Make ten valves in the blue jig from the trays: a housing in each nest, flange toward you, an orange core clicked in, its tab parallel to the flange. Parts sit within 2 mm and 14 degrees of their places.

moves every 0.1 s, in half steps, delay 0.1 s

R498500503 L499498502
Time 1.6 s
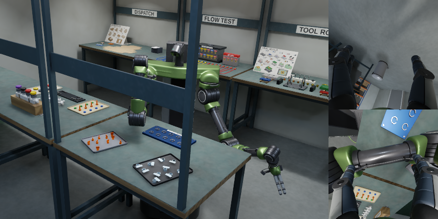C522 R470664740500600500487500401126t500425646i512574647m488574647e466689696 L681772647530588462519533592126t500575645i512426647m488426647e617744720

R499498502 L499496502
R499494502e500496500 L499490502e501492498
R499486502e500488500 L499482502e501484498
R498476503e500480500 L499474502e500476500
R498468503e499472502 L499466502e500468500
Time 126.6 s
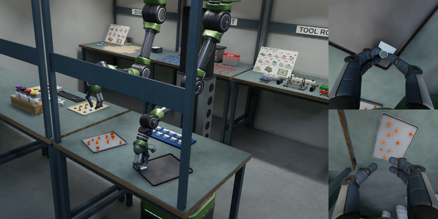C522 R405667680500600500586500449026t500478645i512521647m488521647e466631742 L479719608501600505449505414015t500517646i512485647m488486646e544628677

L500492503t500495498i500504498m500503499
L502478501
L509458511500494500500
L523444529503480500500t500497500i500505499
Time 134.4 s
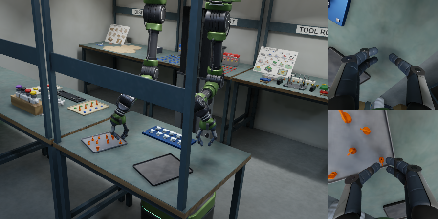C522 R443712672510599505589489544012t500485645i512514647m488514647e480637758 L565701645500600500599500484024t500521645i512480647m488480646e582635726

hold
hold
hold
R502500501
R502508501
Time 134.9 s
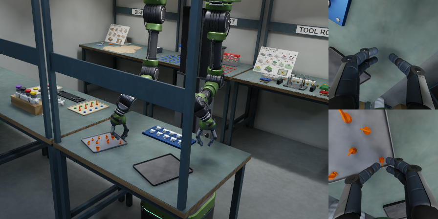C522 R443712672510599505589489544012t500485645i512514647m488514647e480637758 L565701644500600500599500484024t500521645i512480647m488480646e582635726

R499516502
R499520502
R499520502
hold
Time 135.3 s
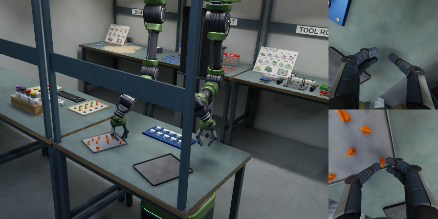C522 R443714672510599505589489544012t500485645i512514647m488514647e480637757 L565701644500600500599500484024t500521645i512480647m488480646e582635726

hold
R502502501
hold
hold
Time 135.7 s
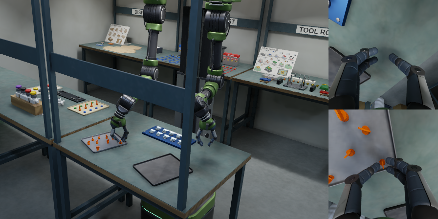C522 R443715672510599505589489544012t500485645i512514647m488514647e480636757 L565701644500600500599500484024t500521645i512480647m488480646e582635726

hold
Rt500505500i500495500m500495500
hold
Rt500505500i500495500m500495500
Rt500505500i500495500m500495500
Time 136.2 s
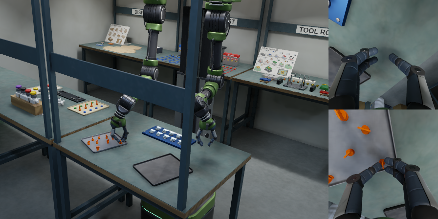C522 R443716672510599505589489544006t500488646i512511647m488511647e480636757 L565701644500600500599500484024t500521645i512480647m488480646e582635726

Rt500505500i500495500m500495500
Rt500501500i500499500m500499500
Rt500503498i500497498m500497498
Rt500505497i500496498m500496498
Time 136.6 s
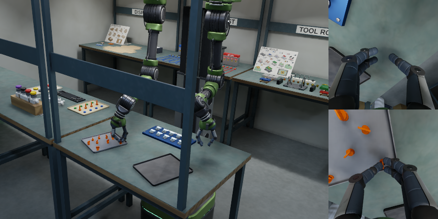C522 R443715672510599505589489544000t500491646i512508647m488508647e480636757 L565701644500600500599500484024t500521645i512480647m488480646e582635726

R500486503
R500464503t500506498i500496499m500496499
R513446507498498499500m500495498
R536442509498494499500
